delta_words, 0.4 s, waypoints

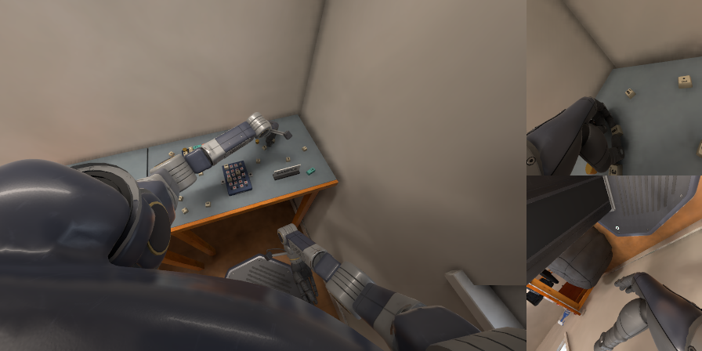R 166 782 -49, 34 -27 -90, 12 96 -24, 96, tips 15 -12 123, 21 106 124, 4 106 125, -13 107 122, -28 104 102. L 40 637 570, 2 100 6, -36 6 -93, 6, tips 18 -31 107, 18 -59 108, 6 -44 73, -9 -40 65, -21 -39 59. Base. Camera 1438, 0 86 52, 100 0 0

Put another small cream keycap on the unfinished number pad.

R right 0 L left 19 up 25 near 24 cw 6 close 6t501496498i501504498m500500496r500500496l500500496 B500500500
